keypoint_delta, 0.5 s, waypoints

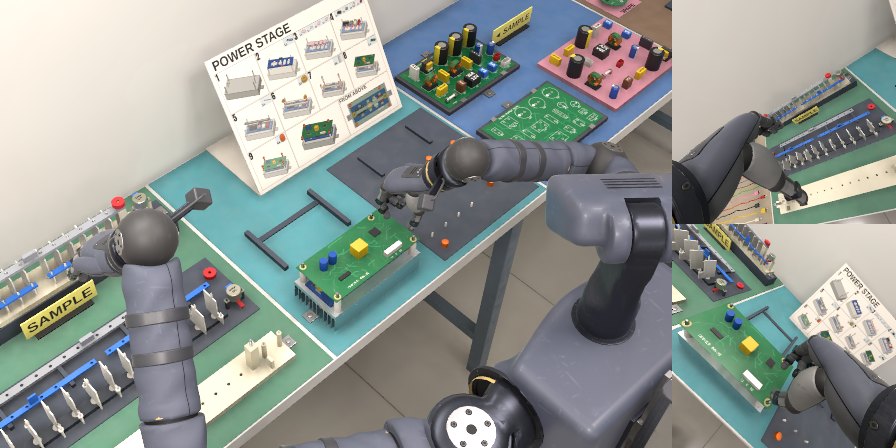R 125 1195 1062, -1 100 -1, -84 -1 54, 21, tips 15 22 125, 15 72 126, 6 43 74, -10 40 66, -22 39 59. L -287 980 741, 0 100 0, 77 0 -64, 96, tips 15 12 123, 21 -106 124, 4 -106 125, -13 -107 122, -28 -104 102. Base. Camera 1333, 1 75 66, 100 -1 0

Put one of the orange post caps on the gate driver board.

R586537543504500513502500488t500500500i500500500m500500500r500500499l500501500 L500500500 B500500500
